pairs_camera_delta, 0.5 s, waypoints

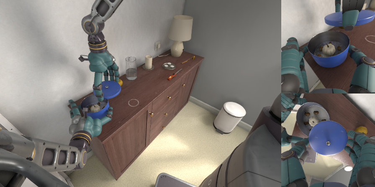R -207 -42 812, 0 74 67, 17 -66 73, 162, tips 0 -96 232, 37 87 234, 0 94 235, -37 88 235. L -286 96 822, -8 -45 89, 99 8 14, 156, tips 0 96 232, 37 -134 229, 0 -89 235, -37 -134 229. Camera 661, 0 -75 -67

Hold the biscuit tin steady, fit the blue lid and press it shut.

R: position x=-77 y=+58 z=-21 rotation rx=+0.2 ry=-3.8 rz=-2.5 grip=-15 thumb thumb_x=+0 thumb_y=+11 thumb_z=+2 index index_x=+0 index_y=-4 index_z=+0 middle middle_x=+0 middle_y=-8 middle_z=+1 ring ring_x=+0 ring_y=-4 ring_z=+1 | L: position x=+0 y=+0 z=+0 rotation rx=+0.0 ry=-0.1 rz=+0.1 grip=-15 thumb thumb_x=+0 thumb_y=-10 thumb_z=+1 index index_x=+0 index_y=-8 index_z=-5 middle middle_x=+0 middle_y=+15 middle_z=+1 ring ring_x=+0 ring_y=-8 ring_z=-5
